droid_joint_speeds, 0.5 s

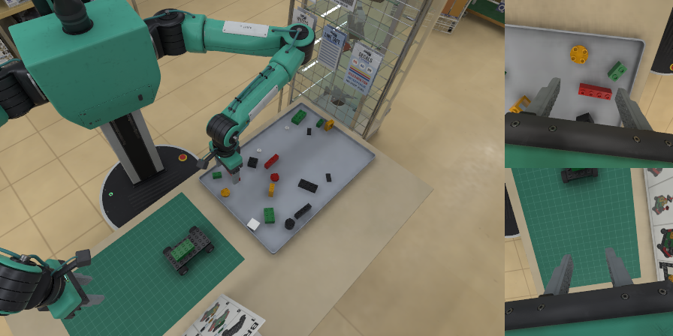R joints 109 47 -109 87 -63 79 117, 644 -262 212, -4 26 -96, 99 16 1, 46. L joints 92 49 -101 123 86 -81 -11, 473 194 84, 0 0 -100, -100 -8 0, 78. Torso joints 565. Base. Camera 977 -63 963, -45 32 -84, 56 83 1

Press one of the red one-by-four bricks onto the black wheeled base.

[0.00, 0.00, 0.00, 0.00, 0.00, 0.00, 0.00, 0.58, -0.06, 0.21, -0.05, 0.12, -0.11, 0.04, -0.09, 0.30, 0.000, 0.000, 0.000, 0.000]
